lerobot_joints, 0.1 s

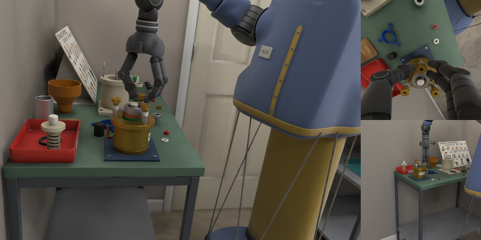R joints 124 25 -116 120 -66 22 52, 630 -51 160, -1 0 -100, -66 75 1, 28, tips 0 -26 177, 15 24 178, -15 25 178. Torso joints 626. Camera 1015 742 400, -53 -78 -33, -85 52 13
{"j1.pos": 124.2, "j2.pos": 25.3, "j3.pos": -115.7, "j4.pos": 120.4, "j5.pos": -65.9, "j6.pos": 21.6, "j7.pos": 51.7, "grip.pos": 19, "thumb_x.pos": 0.0, "thumb_y.pos": -26.4, "thumb_z.pos": 176.6, "index_x.pos": 15.2, "index_y.pos": 24.2, "index_z.pos": 177.6, "middle_x.pos": -15.2, "middle_y.pos": 24.5, "middle_z.pos": 178.1, "t1.pos": 626.0}

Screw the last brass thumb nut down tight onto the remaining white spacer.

{"j1.pos": 124.9, "j2.pos": 24.8, "j3.pos": -116.5, "j4.pos": 120.4, "j5.pos": -65.1, "j6.pos": 21.8, "j7.pos": 28.1, "grip.pos": 19, "thumb_x.pos": 0.0, "thumb_y.pos": -26.6, "thumb_z.pos": 175.9, "index_x.pos": 15.2, "index_y.pos": 23.8, "index_z.pos": 177.5, "middle_x.pos": -15.2, "middle_y.pos": 24.4, "middle_z.pos": 178.2, "t1.pos": 626.0}
